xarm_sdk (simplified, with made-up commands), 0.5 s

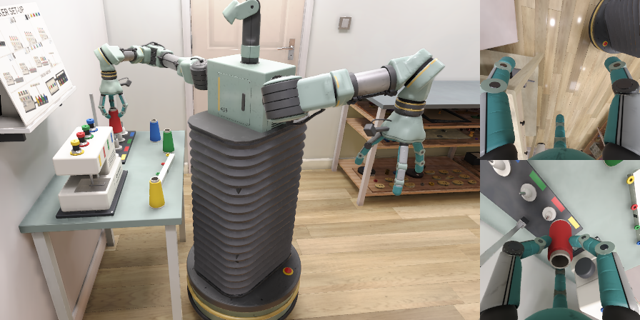R 293 -511 194, 2 1 -100, 38 93 1, 33, tips 0 -23 146, 20 12 146, -23 14 146. L 162 586 311, 0 0 -100, 0 -100 0, 142, tips 0 82 147, 71 -41 147, -71 -41 147. Base. Camera 939 796 698, -66 -59 -46, -68 73 3
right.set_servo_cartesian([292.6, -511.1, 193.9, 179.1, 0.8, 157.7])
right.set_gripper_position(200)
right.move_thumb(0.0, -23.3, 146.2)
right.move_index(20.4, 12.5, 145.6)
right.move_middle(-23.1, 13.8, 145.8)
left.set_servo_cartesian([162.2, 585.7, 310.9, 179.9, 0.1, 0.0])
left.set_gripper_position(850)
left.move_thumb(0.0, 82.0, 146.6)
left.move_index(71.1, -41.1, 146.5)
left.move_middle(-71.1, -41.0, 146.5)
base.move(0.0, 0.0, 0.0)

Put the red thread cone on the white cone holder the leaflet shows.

right.set_servo_cartesian([284.3, -548.6, 174.5, 179.9, 0.1, 150.2])
right.set_gripper_position(113)
right.move_thumb(0.0, -1.9, 135.7)
right.move_index(-4.0, -2.1, 130.8)
right.move_middle(2.0, -2.9, 130.9)
left.set_servo_cartesian([162.2, 585.8, 310.9, 180.0, 0.1, 0.0])
base.move(-0.1, -0.1, 0.0)
